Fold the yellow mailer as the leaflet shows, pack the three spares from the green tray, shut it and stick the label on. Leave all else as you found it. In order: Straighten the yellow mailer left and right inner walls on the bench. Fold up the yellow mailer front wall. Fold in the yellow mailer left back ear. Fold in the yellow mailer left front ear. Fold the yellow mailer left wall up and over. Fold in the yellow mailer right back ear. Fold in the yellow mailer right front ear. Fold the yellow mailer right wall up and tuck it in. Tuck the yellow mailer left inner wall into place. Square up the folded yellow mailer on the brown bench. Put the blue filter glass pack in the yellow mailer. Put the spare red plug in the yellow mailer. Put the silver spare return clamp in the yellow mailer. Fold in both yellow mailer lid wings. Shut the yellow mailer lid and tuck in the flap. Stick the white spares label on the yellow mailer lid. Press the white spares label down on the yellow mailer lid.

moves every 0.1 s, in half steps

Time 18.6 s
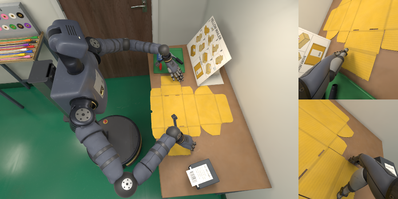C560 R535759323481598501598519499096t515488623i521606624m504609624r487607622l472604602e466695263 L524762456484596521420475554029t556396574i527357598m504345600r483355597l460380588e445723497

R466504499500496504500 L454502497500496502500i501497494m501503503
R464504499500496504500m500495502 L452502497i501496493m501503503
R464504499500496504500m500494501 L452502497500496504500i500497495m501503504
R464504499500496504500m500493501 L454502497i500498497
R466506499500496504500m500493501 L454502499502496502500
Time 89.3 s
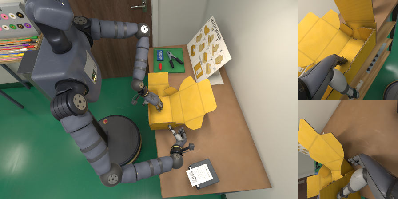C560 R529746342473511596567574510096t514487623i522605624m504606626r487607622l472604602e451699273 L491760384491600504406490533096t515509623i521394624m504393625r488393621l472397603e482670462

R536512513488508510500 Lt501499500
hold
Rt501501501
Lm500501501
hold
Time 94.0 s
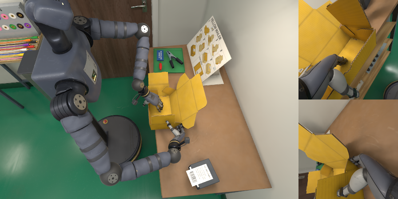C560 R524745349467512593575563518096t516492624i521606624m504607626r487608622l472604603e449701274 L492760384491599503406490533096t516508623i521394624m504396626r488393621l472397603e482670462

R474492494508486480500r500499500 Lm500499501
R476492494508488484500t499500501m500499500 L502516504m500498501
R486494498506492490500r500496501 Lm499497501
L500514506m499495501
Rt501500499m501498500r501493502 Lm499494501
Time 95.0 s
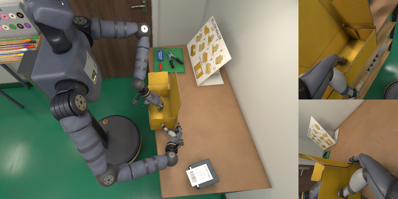C560 R519743347460513591581552528096t515492623i521606624m504606625r488609620l472604602e445702274 L492760384490599503406490534096t515508623i521394624m505397626r488393621l472397603e482670462

Rm500501500r500491503 L500516506m498490499
Lm498489499
Rt501500500
Rr501491502 Lm498488499
hold
Rr501490502 Lm498487498
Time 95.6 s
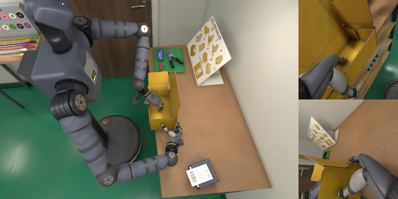C560 R519743347461513591581552528096t515492623i521606624m504606625r488608621l472604602e445702274 L492760384490599503406490534096t515508623i521394624m504396626r488393621l472397603e482670462

Lt501500500
Lm498486498
hold
Lm498486498
hold
Rr500491503 Lt499500500m498485498
hold
Lm498485497
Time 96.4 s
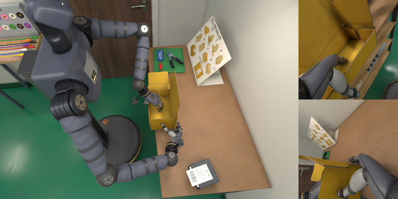C560 R519743347461513591581551528096t515492623i521606624m504606625r488607622l472604602e445702274 L492760384490599503406490534096t516508623i521394624m504393625r488393621l472397603e482670462

Rr500490502 Lm498487497
Lm499490498
Lm499493499
Lm500497500
Lm500500501
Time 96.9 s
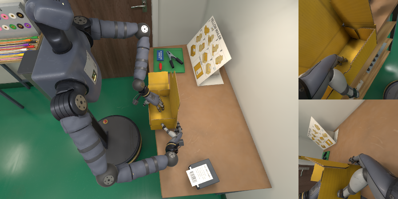C560 R519743347461513591581551528096t516491623i521606624m504606625r488606622l472604602e445702274 L492760384490599504406489533096t516508623i521394624m503383623r488393621l472397603e482670462

Rr500492502 L500512504m500504502
Lm500506503
Lm500507503
Lm500509503
R496500504 Lt500499500m500510503
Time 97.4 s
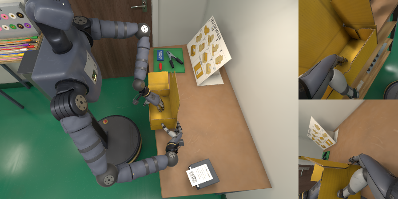C560 R519743347461513591581552528096t516491623i521606624m504606625r487606622l472604602e445702274 L493760384490599504406490533096t515509623i521394624m503385624r488393621l472397603e482670462

R494500504r500493502 Lm500512503
R492502504 Lm500513503
R492502504 Lm500513503
R492502510494502502500 Lm500514503
R492504516488504500500t500498501 Lm500514503
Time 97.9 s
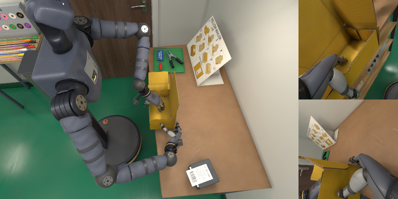C560 R518743347461514591581552526096t516491623i521606624m504606625r487605622l472604602e444701272 L493760384490599503406490534096t515508623i521394624m504389624r488393621l472397603e482670462

R492506522484508498500r500494501 Lm500514503
R492506524482510496500t499498500r500496501 Lm501513503
R492508524480510494500t499499499 Lm501513502
R492510522480510492500r499498501 Lm501513502
R492512518484504490500r499500500 Lm500513502
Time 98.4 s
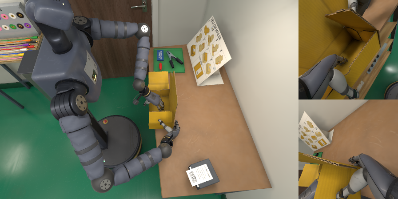C560 R517745352469530590585551512096t517487622i521606624m504606625r488602623l472604602e443697268 L493760384491600503406490533096t515509623i521394624m504392625r488393621l472397603e482670462

R490516516488496488500t497502500 Lm500513503
R488518518492496482500t496503501r500501499 Lm500511503
R488514518498498478500t495504501r500501500
R490510512500498484500t494506501r500502500
Rt493506501r500502500
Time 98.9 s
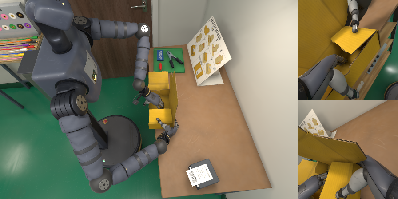C560 R515747355473540587592538511096t519489623i521606624m504606625r487605622l472604602e441698268 L493760384491600503406490533096t515509623i521394624m504395625r488393621l472397603e482670462

Lm500510502
Rt492504500
Lm500509502
Rt491504500
R500508502500502498500
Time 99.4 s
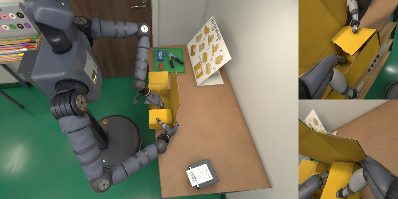C560 R514747355473540587592538511096t518490623i521606624m504606625r487607622l472604602e441698268 L493760384491600503406490533096t515509623i521394624m504395625r488393621l472397603e482670462

Rt491503500 Lm500508502
Rt491504500
Rt490504500
hold
Rt490504500
Rt490504500 Lm500507502
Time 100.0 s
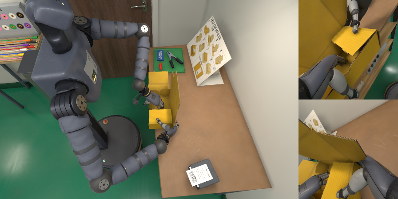C560 R514747355473540588592538511096t517490623i521606624m504606625r487607622l472604602e440698268 L493760384491600503406490533096t515509623i521394624m504395625r488393621l472397603e482670462

Rt489504500
hold
hold
Rt489504500
Lm500506502
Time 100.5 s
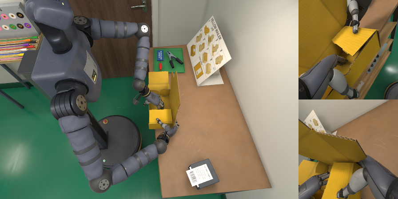C560 R515747355473540588592538511096t516489623i521606624m504606625r487607622l472604602e440698268 L493760384491600503406490533096t515509623i521394624m504395625r488393621l472397603e482670462

hold
hold
Lm499506502
hold
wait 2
Rt489504499
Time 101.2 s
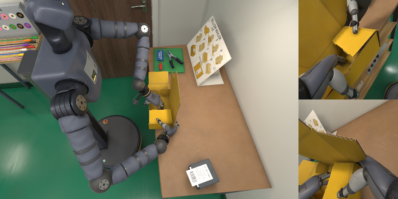C560 R515747355473540588592538511096t515490623i521606624m504606625r487607622l472604602e440698268 L493760384491600503406490534096t515508623i521394624m504394625r488393621l472397603e482670462

Rt490504499 Lm500505502
hold
hold
Rt492503500 Lt501500500
Rt495503500
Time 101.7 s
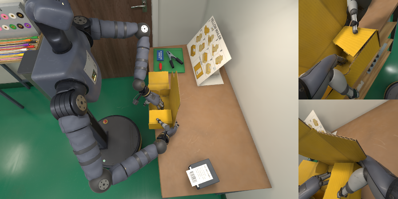C560 R514747356473540588592538511096t515490623i521606624m504606625r487607622l472604602e440698268 L493760384491600503406490533096t516508623i521394624m504394625r488393621l472397603e482670462

Rt497502500 L494516504502498506500
L492520504502498500500
Rt498502500 L492522504502500496500
Rt495503500 L490522504502500494500m500504501
R498508502t497502500 L492520504502500498500t499500500
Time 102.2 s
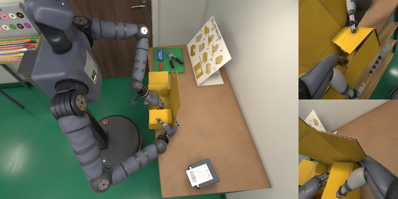C560 R514747355473540588592537511096t518490623i521606624m504606625r488607622l472604602e440698268 L493761384498600503406498533096t516508623i521394624m504394626r488393621l472397603e481673462

R496512504500504500500t494503500 L494518504t499501500m500504501
R494516504500506500500 L496516504502500506500t499503500
R492518506498506500500 Lt499503500
R492516506498506500500 L492494506m500503502
L484462508502502512500t500501500e510462510
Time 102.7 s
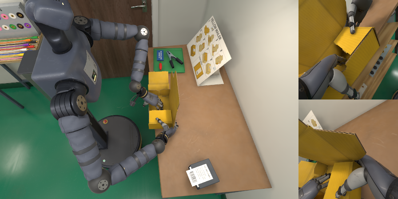C560 R514749356476540588592538508096t520488622i521606624m504606625r488607622l472605602e439699268 L493761384501600503406499533096t515512623i521394624m504394625r488393621l472397603e481674462

Rr500500499 L484432506500504510500m500502501e514442516
Rt493505501 L484420504498504508500m500498499e510440520
L486428496494502504500m500497498e504456518
L494442486490500500500e500476512
Rr500500501 L503464468480494494500e498502504
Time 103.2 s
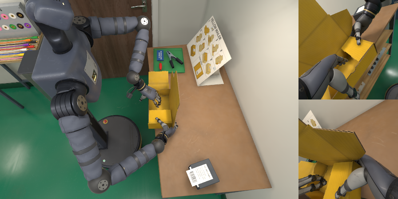C560 R514749356477540589592538507096t521487622i521606624m504606625r488607621l472605602e439699268 L488744385495600501407495535096t515512623i521394624m504395625r488393621l472397603e482662466

L515484450470490486500m500499500
L521502436466488481500
L525514432464486479500
L519526442470488482500e484570474
L513536460484494490500
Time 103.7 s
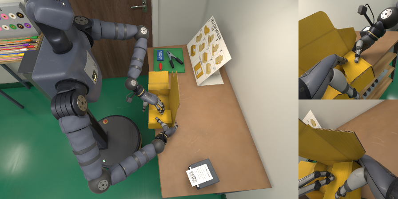C560 R513749356477540589592538507096t521487622i521606624m504606625r488607622l472605602e439699267 L494743367512595471405519523096t515512623i521394624m504393625r488393621l472397603e479676462

L506534478
Rr500499500 L502528490m501503502
R500510502500500498500 L502524496500502506500m501505503r500502501
Ri501499500 Lm501507503r500503502
Lm500509503r500504502
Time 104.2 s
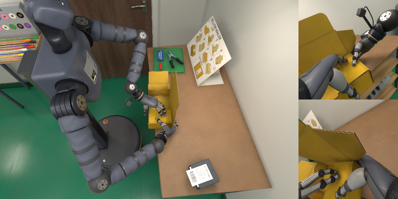C560 R513749356477540589592538507096t521488622i521606624m504606625r488607622l472605602e439699268 L495745364518593468406526521096t515512623i521394624m504388624r488390620l472397603e478680460

Lm500510503
Lm499511503r499505502
Rr500498500 Lm499512503r499506502
Lm499513503
Ri499500500 Lm499513503
Rr499498501 L498522500m499514503r499506501
Lm499515503
Lr499506501
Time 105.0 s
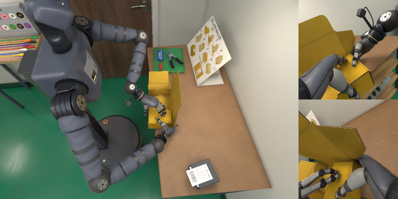C560 R513749356477540589592537507096t521487622i521606624m504606625r487607621l472605602e439699268 L496744364519593468406527521096t515512623i521394624m504390624r487393621l472397603e478680460

Lm499516503
hold
Rr500497501 Lm500517503r500506502
hold
Lm500518503
hold
Lm499518503
Rr501498501 L494524500502502514500m499519503
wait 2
Rr500497500 Lm499520503
Lr500504502
hold
Lm499521503
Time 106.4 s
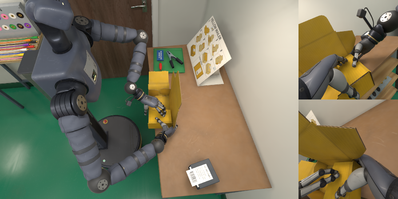C560 R513749356477540589592538507096t521487622i521606624m504606625r488607621l472605602e439699268 L496744364519593468406527521096t515512623i521394624m504392625r487395622l472397603e478680460

hold
hold
Lr500503501
Lm499521502
Lm499522502r500503500
hold
hold
Lr500502500
Rr499498501 Lm500522502
Lr500501500
Lm500523502
Rr500498501 Lm499523502r500500501
hold
hold
Lr499500500
hold
Lm499524502r500499500
hold
hold
Lr500500499
Lm499524501
hold
Lm500525501
hold
hold
Lm499525502
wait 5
Rr500498500
Lm499526502
hold
Lm499526503
hold
hold
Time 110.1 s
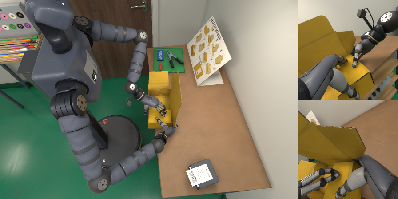C560 R513749356477540589592538507096t521487622i521606624m504606625r487607621l472605602e439699268 L496744364519593468406527521096t515512623i521394624m504393625r487393621l472397603e478680460

L490514506
L488494510
R500508500 L478484522e502478522
Rr500498501 L467486537m499517500e497482532
L455494551m500504499e489490542
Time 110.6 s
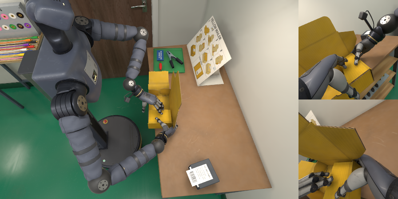C560 R513749356477540589592538507096t521486622i521606624m504606625r488606621l472605602e439699268 L492741368515594469405522522091t515512623i521394624m503417628r487393621l472397603e478677464

L445502559m500488500e479502550
L447514553m501481499e475512544
Rr500499500 L457526541m501482499e477516532
L472534524m501487498e480520516
L484544510e484526504
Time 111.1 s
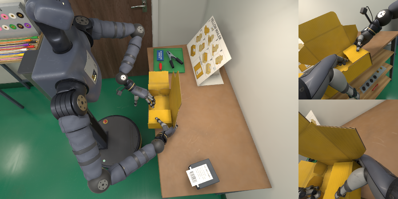C560 R513749356477540589592538507096t521486622i521606624m504606625r488607622l472605602e439699268 L480745380514594469405521522096t515512623i521394624m504397626r487393621l472397603e473680474

L490540502e490524496
L490528498e494518494
L488514500
L486506500
L482504500i500502501
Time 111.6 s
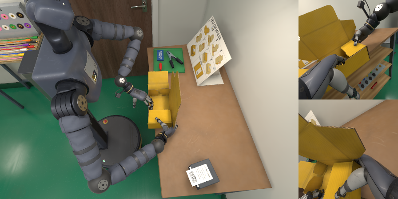C560 R513749356477540589592538507096t521486621i521606624m504606625r488606621l472605602e439699268 L477751381514594469405521522096t515512623i521392623m504394626r487393621l472397603e470685474

L482502500
L486502500
L492502500i500505502
hold
Rr499500501 Li500506502
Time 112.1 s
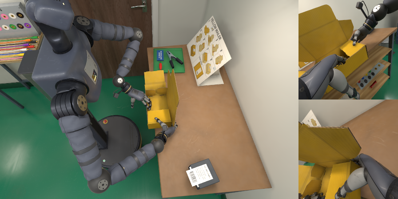C560 R513749357477540589592538507096t520485621i521606624m504606625r488606622l472605602e439699268 L474751381514594469405521522096t515512623i521392623m504394626r487393621l472397603e470686473

hold
hold
hold
Rr500499500
hold
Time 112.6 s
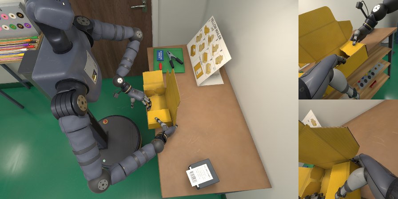C560 R513749357477540589592538507096t520486621i521606624m504606625r487607622l472605602e439699268 L474751381513594469405521522096t515512623i521395624m504394626r487393621l472397603e470686473

Rr501499499
hold
Li501501500
hold
Li501500500
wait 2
Li500502500
hold
Rr499500501 Li500504501
Li500505502
Li500506502
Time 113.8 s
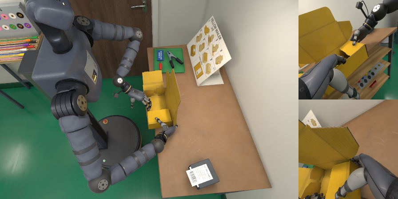C560 R513749356477540589592538507096t520486622i521606624m504606625r487607622l472605602e439699268 L474751381513594469405521522096t515512623i521398625m504394626r487393621l472397603e470686473

Li499506502
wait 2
Rr501500500 Li500501500
Li501500500
hold
Li501500500
Li500500499
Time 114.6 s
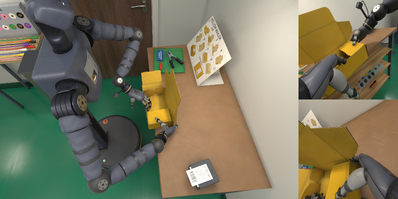C560 R513749356477540589592538507096t520486622i521606624m504606625r488607622l472605602e439699268 L474751381513594469405521522096t515512623i521401626m504394626r487393621l472397603e470686473

hold
hold
Li500496500
Li500494499
Li500495499
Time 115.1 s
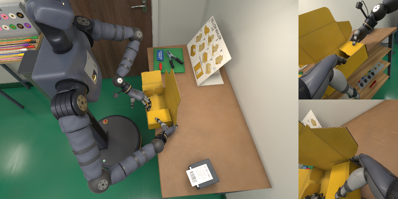C560 R513749356477540589592538507096t520486622i521606624m504606625r488607622l472605602e439699268 L474751381513594469405521522096t515512623i521396625m504394626r487393621l472397603e470686473

hold
Li500497499
hold
hold
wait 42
L514488502t500495502i500502501m500501500r500503500l500502501
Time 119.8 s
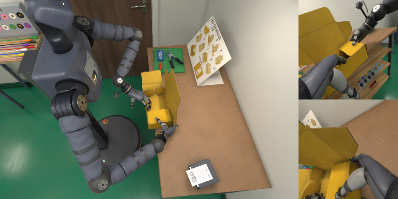C560 R513749356477540589592538507096t520486622i521606624m504606625r488607622l472605602e439699268 L474751381513594469405521522096t515512623i521394624m504394626r487393621l472397603e470686473

L528474502t500485501i500510501m500510499r500511500l500508504e514472506
L534458495t500485501i500512501m500511500r500513500l500510505e520464502
L530450486500496500500i500513500m500512500r500513500l500509504e522468492
L532460469500490500500i500505500m500510500r500506500e522486470
L535480455500486500500i500506500m500505500r500505500e519504450
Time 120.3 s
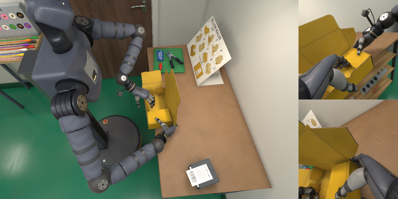C560 R513749357477540589592538507096t520486622i521606624m504606625r488607622l472605602e439699268 L483741376515594469404521517071t516495626i521409625m504410625r488409621l473409609e474679471

L537496451500484500500t499499498m500504500e515516444
L533504455500486500500t500495500i500509500m500505500e511516448
L526518470500492500500t500498500i500501500m500502500
L516530484t500490500i500504500m500503500
L510534494t500501500i500497500m500499500
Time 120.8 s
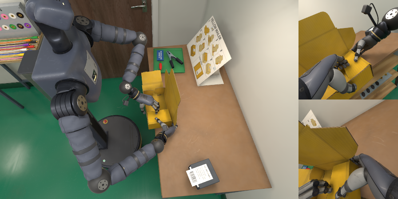C560 R513750356477540589592538507096t519487622i521606624m504606625r488607622l472605602e439699268 L490745368517594471403521509059t515489625i521416625m504414625r488412621l473410609e476684460

L508530496
Rt494505501 L510526496498498502500m499498500
L510524494498498504500e500504494
Rt497504500 L512522490496498508500m500499500
Rt501503500 L514520486492498514500i501499500
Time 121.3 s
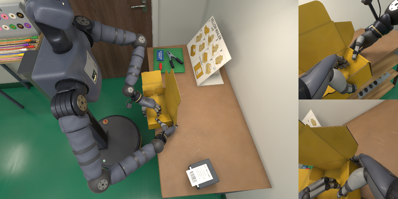C560 R513750356477540589593537507096t516490622i521606624m504606625r488608622l472605602e439699268 L492751366514594468402517507066t515494625i521413625m504413625r488412621l473410609e475686459

Rt497502500 L512516482488498516500
Rt498501500r499499500 L508514480488498516500
Rt496502500 L504512480492498512500i500499500
L502510484494498508500i500499500
Rt500501500 L502506490t500499499
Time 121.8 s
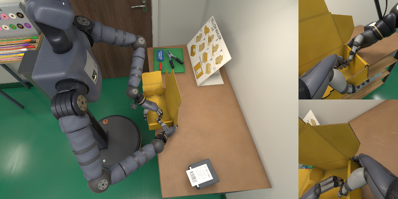C560 R513750356477541589593537507096t514492622i521606624m504606625r487608621l472605602e439699268 L493754361504592461400507505067t515495625i521412625m504412625r488412621l473410609e474688458

Rt503500500r500498500
Rt498500500r500497500
Rt498498501 Lt500499500
Rt500496501r500497501
Rt505496500
